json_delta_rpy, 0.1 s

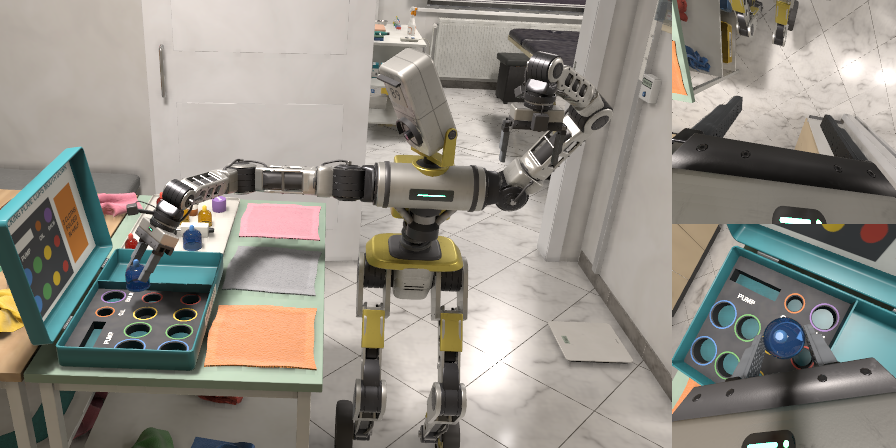R 354 -722 129, 36 -43 -83, -77 -64 0, 55. L 287 184 441, 0 0 -100, 0 100 0, 110. Base. Camera 1758 -276 955, -90 1 -43, -1 100 5

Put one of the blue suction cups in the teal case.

{"right": {"position": {"x": 20.0, "y": 2.4, "z": -0.7}, "rotation": {"roll": 0.1, "pitch": 0.1, "yaw": 3.5}, "grip": 0.48}}
